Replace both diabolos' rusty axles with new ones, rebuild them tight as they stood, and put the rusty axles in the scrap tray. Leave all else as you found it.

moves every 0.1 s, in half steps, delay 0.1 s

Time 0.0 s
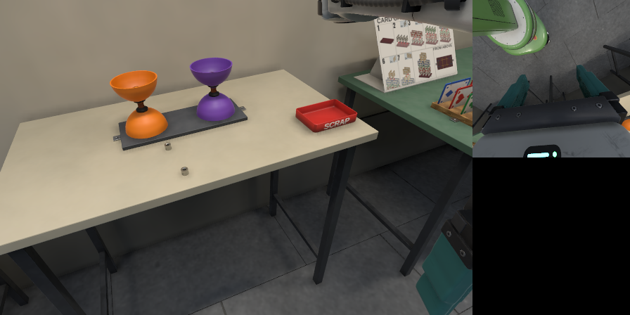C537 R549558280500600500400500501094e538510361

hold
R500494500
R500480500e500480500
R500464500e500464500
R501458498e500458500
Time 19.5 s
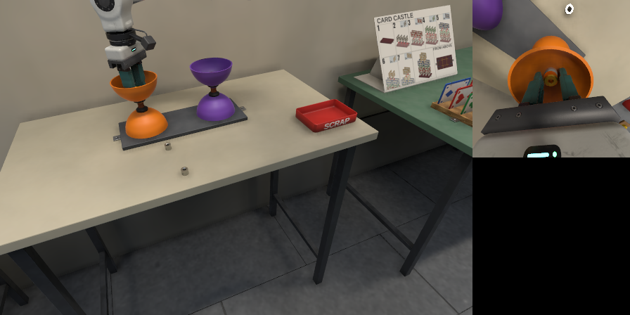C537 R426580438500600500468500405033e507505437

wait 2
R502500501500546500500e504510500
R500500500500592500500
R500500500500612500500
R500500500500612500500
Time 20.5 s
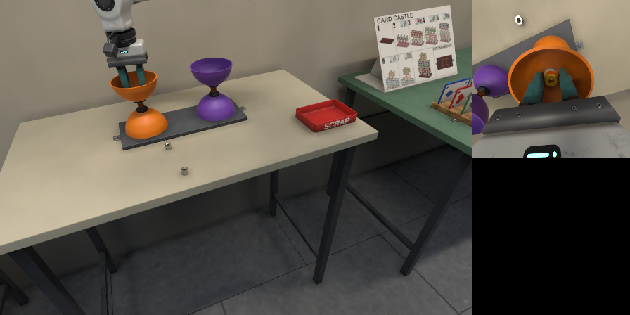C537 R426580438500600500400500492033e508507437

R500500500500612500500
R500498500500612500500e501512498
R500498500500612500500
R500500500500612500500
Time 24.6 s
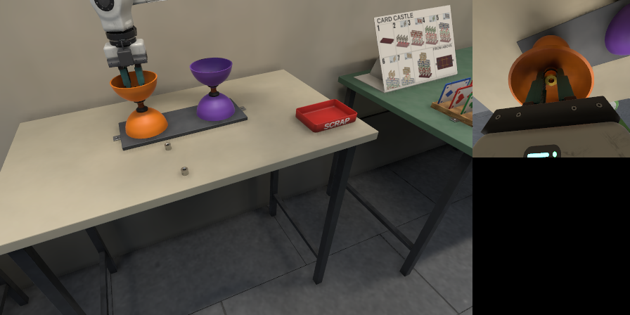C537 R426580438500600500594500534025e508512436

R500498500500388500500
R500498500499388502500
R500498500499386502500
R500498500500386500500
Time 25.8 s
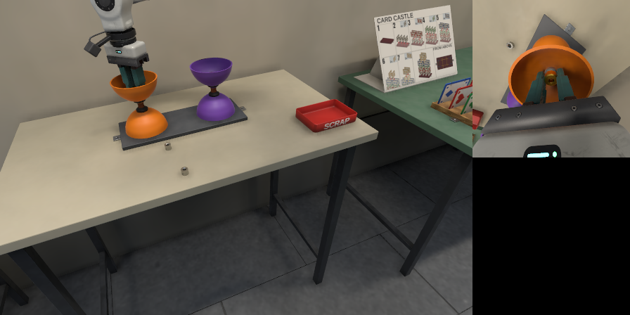C537 R426580438500600500404500529025e508507437

R501498498498386499500
R501498498498388499500
R501498498500388500500
R501498498500388500500e500502500
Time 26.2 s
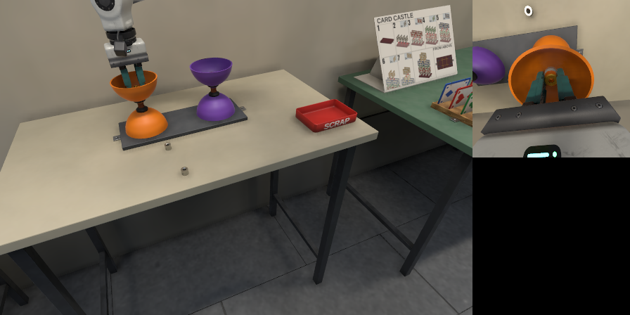C537 R426580438500600500414500449025e508506437

R501498498500396500510
R501498498500434500508
hold
R501498498500496500500
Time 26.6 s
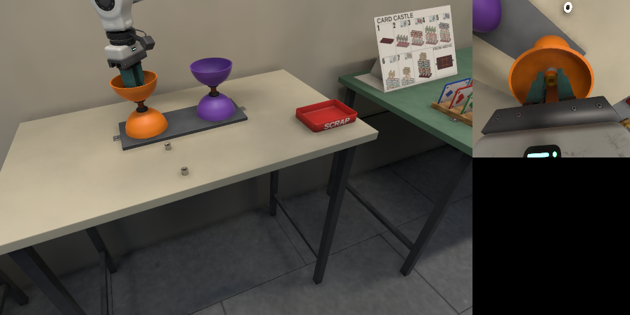C537 R426580438500600500467500406025e508506437

hold
hold
hold
hold
R502500501500546500500
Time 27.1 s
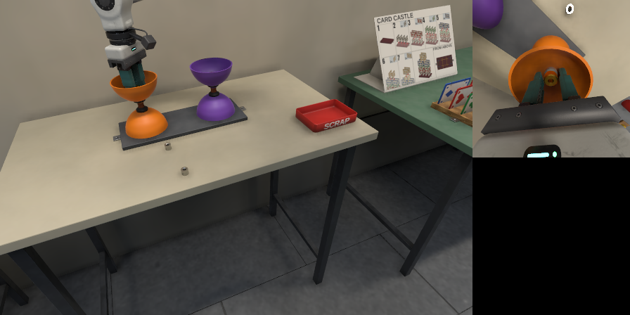C537 R426580438500600500469500405033e508505437

R500500500500592500500
R500500500500612500500
R500498500500612500500
R500498500500612500500
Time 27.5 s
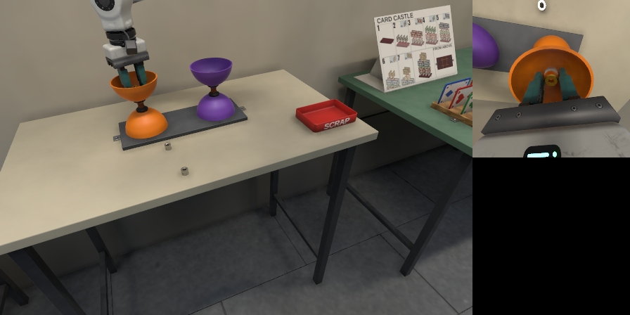C537 R426580438500600500418500443033e508506437

R501500498500612500500
R501500498500612500500
R500498500499612502500e503512499
R500498500499612502500
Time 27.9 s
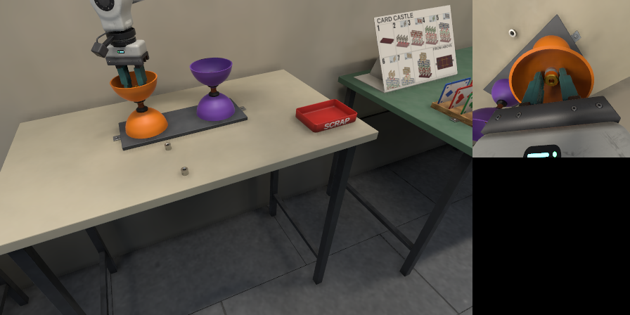C537 R426580438500600500402500522033e507506437

R502500501500612500500
R500500500500612500500
R500500500500612500500
R501500498500612500500
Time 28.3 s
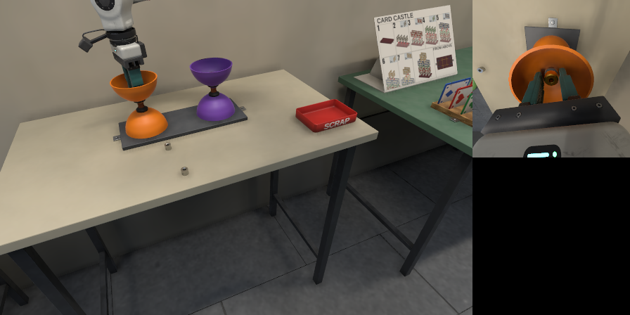C537 R426580438500600500451500587033e508508437

R501498498500612500500
R500498500500612500500
R500498500500612500500e501512498
R500500500500612500500
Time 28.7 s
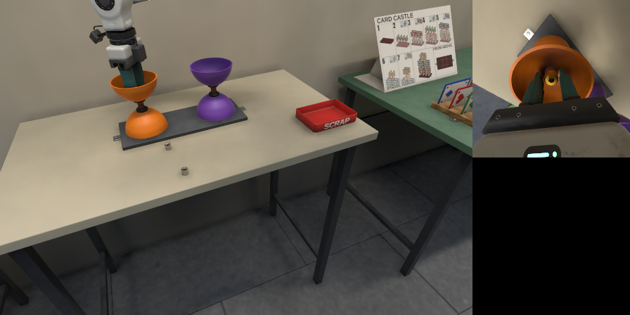C537 R426580438500600500531500595033e508509437

R500500500500612500500
R500498500500612500500
R501500498500612500500
R500500500500612500500
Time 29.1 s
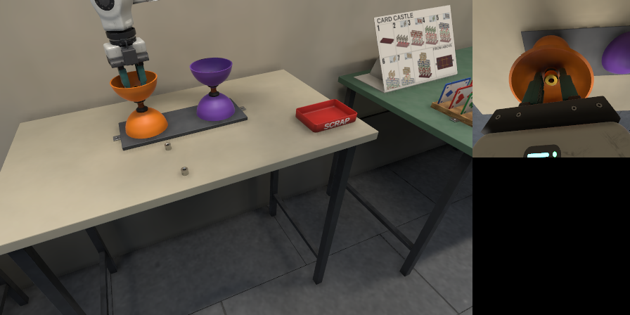C537 R426580438500600500591500541033e508511436

R500498500500612500500
R500498500500612500500
R502500501500612500500
R502500501498614499500e498516495
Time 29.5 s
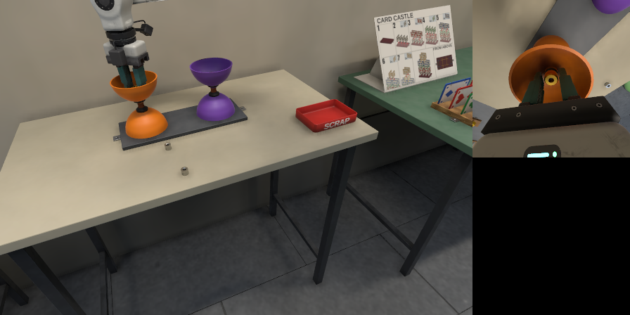C537 R426580438500600500592500460033e509513436

R501500498498614499500
R499500497500612500500
R500498500501604498500
R500498500500566500500
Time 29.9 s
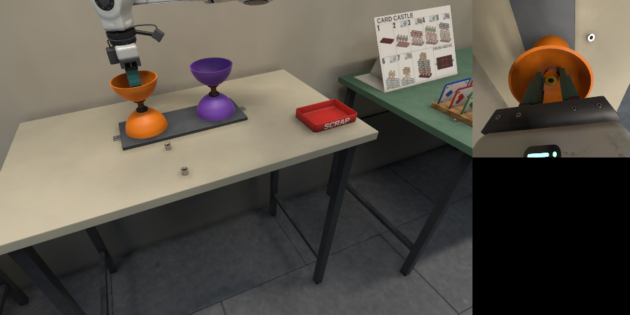C537 R426580438500600500532500405033e509515435

hold
hold
R500500500500500500467
hold
hold
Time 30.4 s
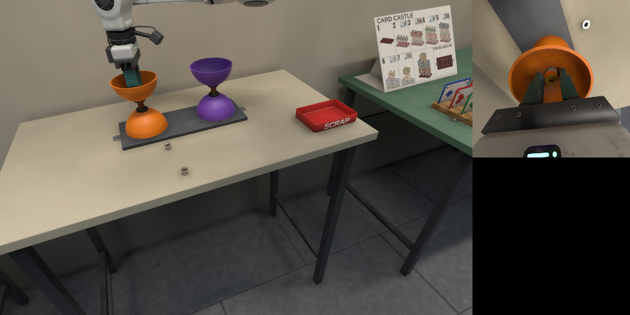C537 R426580438500600500513500401033e509516435

hold
hold
hold
R501498498500492500500
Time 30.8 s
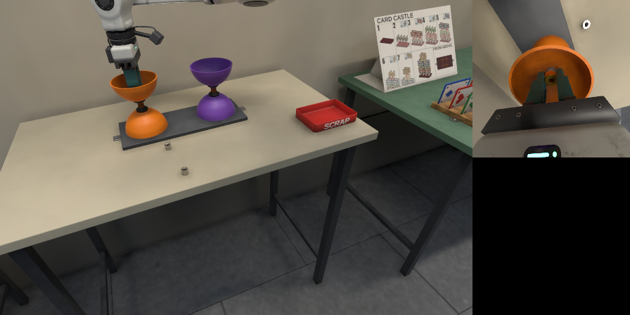C537 R426580438500600500513500401024e509516435

R501498498500454500500
R500498500500412500500
R500498500500392500500
R501498498500388500500
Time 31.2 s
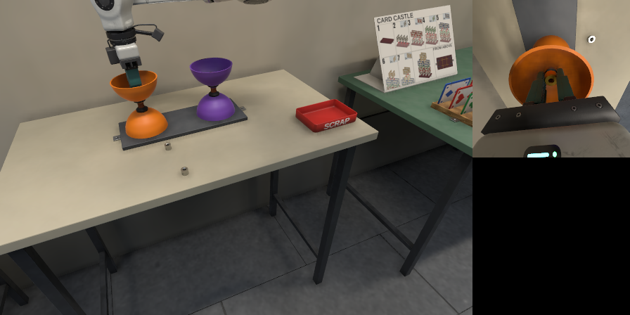C537 R426580438500600500553500415024e509515435

R501498498502388501500
R501498498500388500500
R500498500500386500500
R501498498500386500500
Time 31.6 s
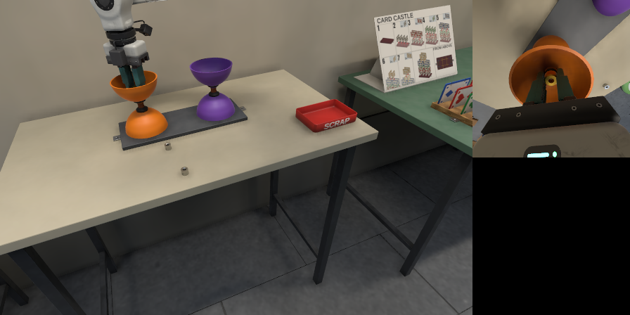C537 R426580438500600500598500483024e508512436

R501498498500388500500e502498501
R501498498500388500500
R500498500500388500500
R500498500500388500500
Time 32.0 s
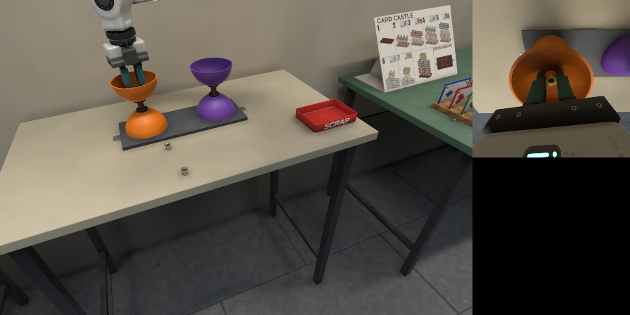C537 R426580438500600500579500562024e508511436

R501498498500388500500
R501498498500388500500
R501498498500388500500
R501498498500386500500
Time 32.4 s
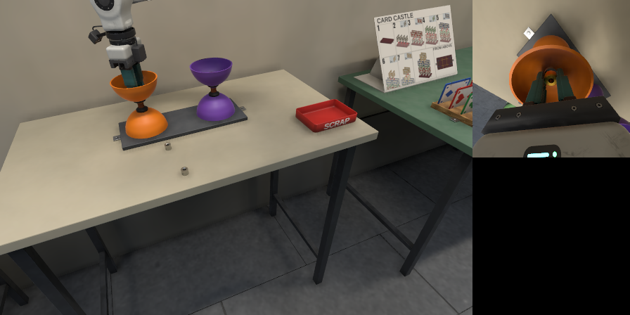C537 R426580438500600501508499600024e508509437

R500498500500386500500
R501498498500388500500
R501498498500388500500
R501498498498388499500
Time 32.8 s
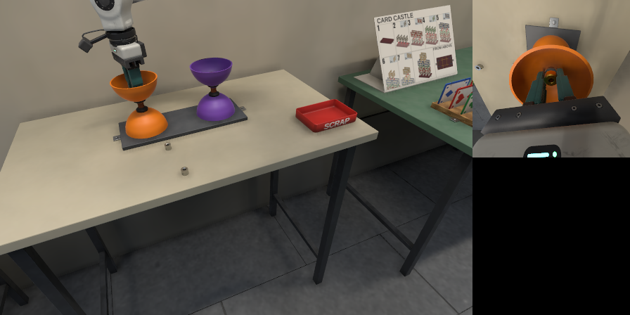C537 R426580438500600501431499572024e508507437

R501498498498388499500
R501498498500388500500e500502500
R501498498500388500500
R501498498498388499500
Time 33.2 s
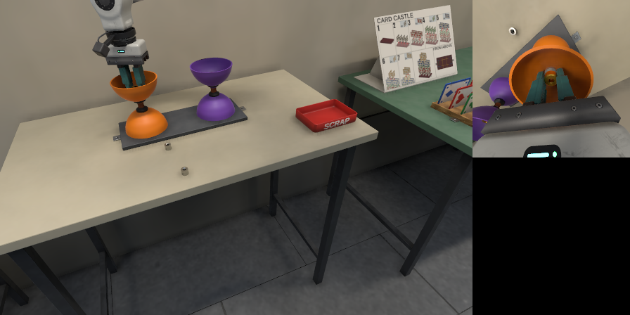C537 R426580438500600501400500498024e508507437

R501498498498388499500
R501498498500388500500
R501498498500388500500
R501498498500394500510
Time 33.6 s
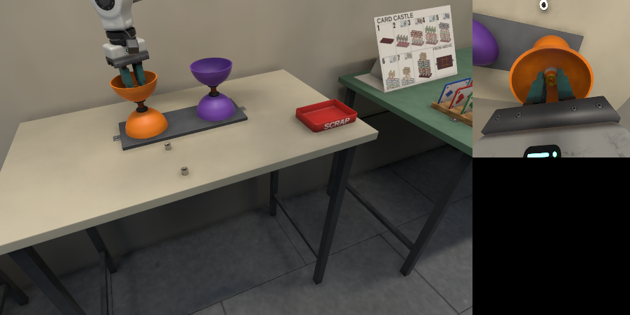C537 R426579438500600500434500425024e508506437

R501498498500432500509
hold
hold
hold
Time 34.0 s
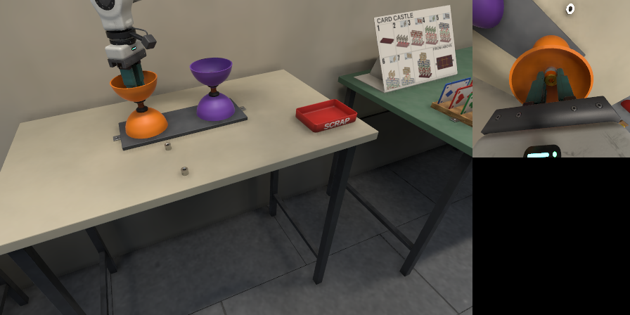C537 R426579438500600500470500405028e508505437

hold
hold
hold
R499500502500544500500
R500500500500590500500
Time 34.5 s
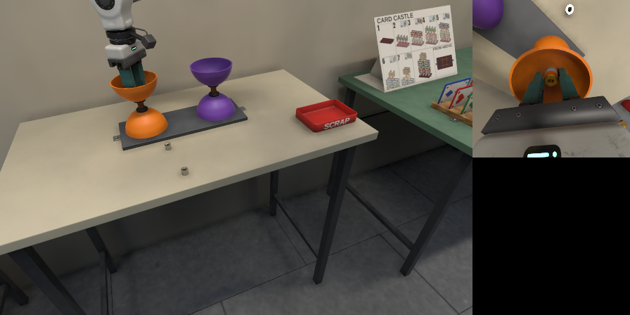C537 R426579438500600500466500406033e508505437

R500498500500608500500
R500498500500610500500e501510498
R500500500500610500500
R501500498498610499500
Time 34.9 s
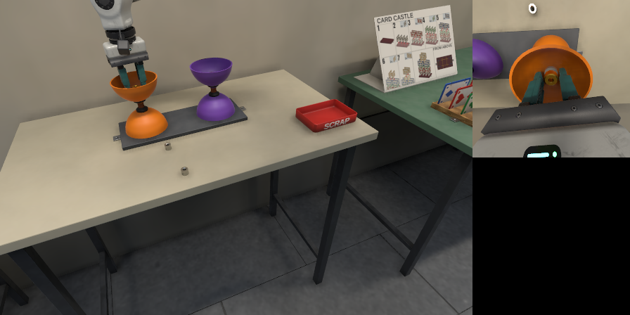C537 R426579438500600500409500459033e508506437

R502500501500610500500
R500500500500608500500
R500498500500608500500
R501498498500610500500
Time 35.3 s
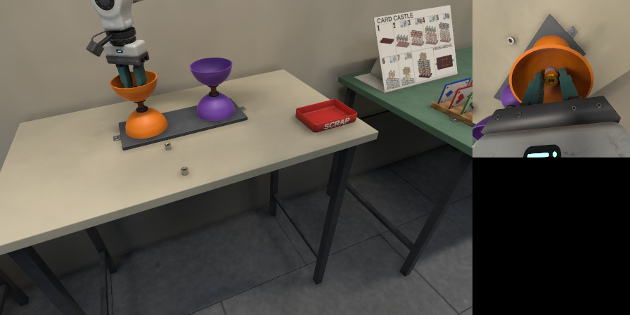C537 R426579438500600500407500538033e508507437

R501500498500610500500
R500500500500610500500
R500498500500610500500
R500498500500608500500e501512498
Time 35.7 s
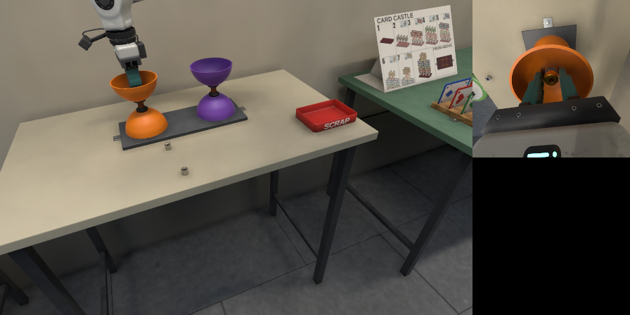C537 R426579438500600500464500593033e508508437

R500500500500608500500
R501500498500610500500
R500498500500610500500
R500500500500610500500
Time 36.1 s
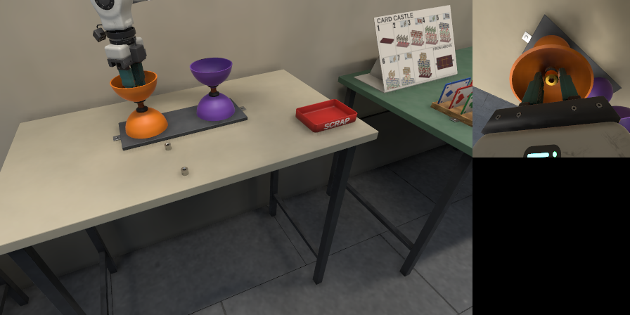C537 R426579438500600500543500590033e508510437

R500500500500610500500
R501498498501610498500
R502500501501608498500
R500500500500608500500
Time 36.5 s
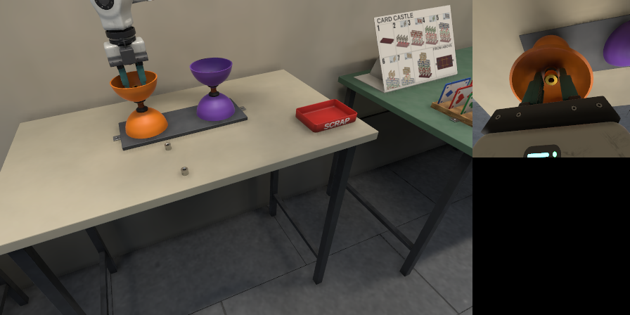C537 R426579438500600500595500531033e508511436

R500500500500610500500e502514496
R501498498500610500500
R501500498500610500500
R500498500500610500500
